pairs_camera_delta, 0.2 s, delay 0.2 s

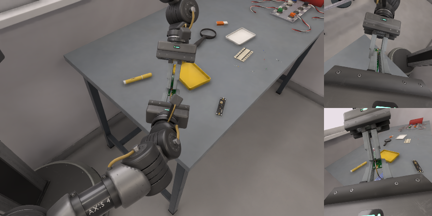R 31 -46 647, 16 -65 74, 99 15 -9, 21. L 30 -68 634, -13 99 11, -99 -14 9, 7. Camera 618, 2 -63 -78

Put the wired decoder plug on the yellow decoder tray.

R: position x=+0 y=+1 z=+0 rotation rx=-0.1 ry=+0.0 rz=+0.0 grip=-21 | L: position x=+0 y=-6 z=-7 rotation rx=-0.1 ry=+0.0 rz=+0.0 grip=-7
